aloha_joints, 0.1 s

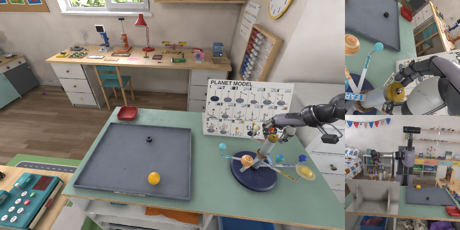R joints 120 92 75 88 -66 -78 -43, 435 -417 1032, -1 0 -100, 76 65 -1, 34, tips 12 16 105, 20 63 106, 5 63 105, -8 34 53. Torso joints 761. Base. Head -8 41. Camera 133 -15 1442, 75 -10 -65, -14 -99 0
[2.098, 1.600, 1.301, 1.534, -1.156, -1.365, -0.758, 0.42, 0.012, 0.016, 0.105, 0.020, 0.063, 0.106, 0.005, 0.063, 0.105, -0.008, 0.034, 0.053, 0.761, 0.000, 0.000, 0.000, -0.139, 0.714]

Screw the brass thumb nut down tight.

[2.053, 1.398, 1.247, 1.229, -0.907, -1.636, -1.374, 0.42, 0.012, 0.016, 0.105, 0.020, 0.062, 0.106, 0.005, 0.063, 0.105, -0.009, 0.034, 0.055, 0.761, 0.000, 0.000, 0.000, -0.139, 0.714]
